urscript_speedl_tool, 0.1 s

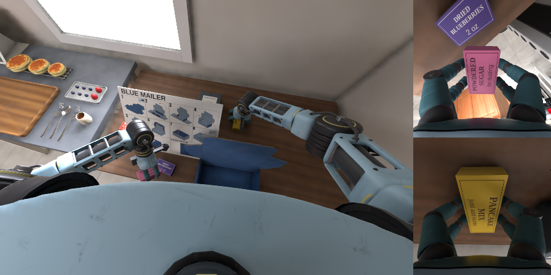R 172 715 428, 3 97 24, -99 0 14, 50, tips 19 -33 131, 19 33 131, -19 33 131, -19 -33 131. L -235 640 127, -13 92 -37, 58 -23 -78, 44, tips 19 30 131, 19 -31 131, -19 -31 131, -19 30 131. Base. Head 6 66. Camera 1519, 0 91 41, 100 0 0

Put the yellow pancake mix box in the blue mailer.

speedl(in_tool([0.000, 0.000, 0.000, 0.00, 0.00, 0.00]), a=5) # right
rq_move(176) # right
set_thumb([0.000, 0.000, 0.000]) # right
set_index([0.000, 0.000, 0.000]) # right
set_middle([0.000, 0.000, 0.000]) # right
set_ring([0.000, 0.000, 0.000]) # right
speedl(in_tool([0.183, 0.146, -0.074, 0.45, -0.04, 1.02]), a=5) # left
rq_move(187) # left
set_thumb([0.000, 0.000, 0.000]) # left
set_index([0.000, 0.000, 0.000]) # left
set_middle([0.000, 0.000, 0.000]) # left
set_ring([0.000, 0.000, 0.000]) # left
set_base([0.000, 0.000, 0.00])
set_head([0.00, 0.00])
